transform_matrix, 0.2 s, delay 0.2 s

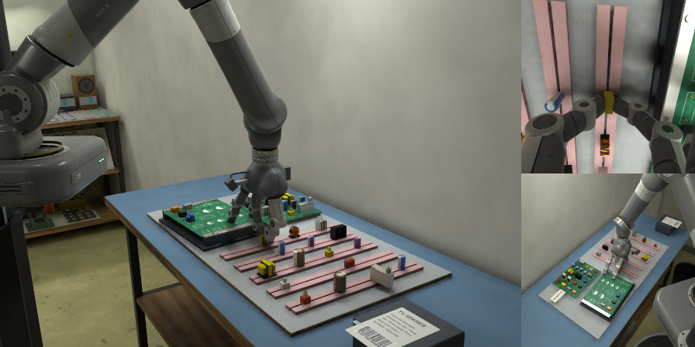R 516 146 846, -2 3 -100, -56 83 4, 5, tips 0 -14 175, 30 114 166, 0 14 177, -30 114 166. Base. Camera 580 -985 1301, -6 96 -27, 100 5 -3
matrix: -0.829 -0.559 -0.024 0.516 -0.560 0.828 0.032 0.146 0.002 0.040 -0.999 0.846; gripper: 0.005; thumb: 0.000 -0.014 0.175; index: 0.030 0.114 0.166; middle: 0.000 0.014 0.177; ring: -0.030 0.114 0.166
base: 0.000 0.000 0.000

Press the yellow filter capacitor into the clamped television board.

matrix: -0.825 -0.565 -0.022 0.503 -0.565 0.824 0.031 0.161 0.000 0.038 -0.999 0.889; gripper: 0.000; thumb: 0.000 0.007 0.164; index: 0.030 0.100 0.174; middle: 0.000 -0.022 0.158; ring: -0.030 0.100 0.174
